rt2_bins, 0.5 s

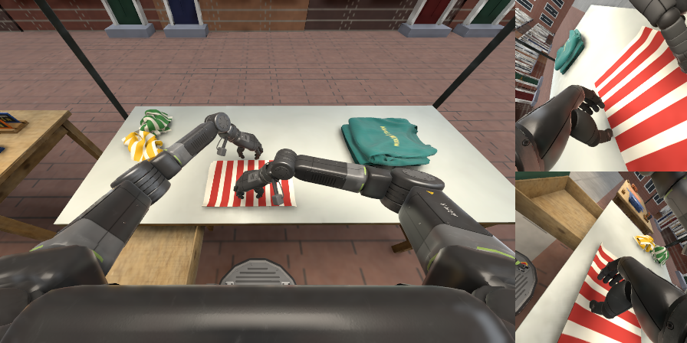R 375 29 861, 5 1 -100, 4 100 1, 44, tips 15 17 124, 21 76 125, 4 77 125, -12 77 122, -27 79 110. L 572 37 861, 16 0 -99, 0 100 0, 44, tips 15 -17 125, 21 -76 125, 4 -77 125, -13 -77 122, -27 -79 109. Base. Head 0 54. Camera 68 0 1447, 58 0 -81, 0 -100 0

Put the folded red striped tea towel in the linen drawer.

0 127 130 94 126 129 133 137 128 128 128 128 128 128 128 128 128 128 128 128 128 128 128 128 127 94 128 128 128 137 128 128 128 128 128 128 128 128 128 128 128 128 128 128 128 128 128 128 128 128
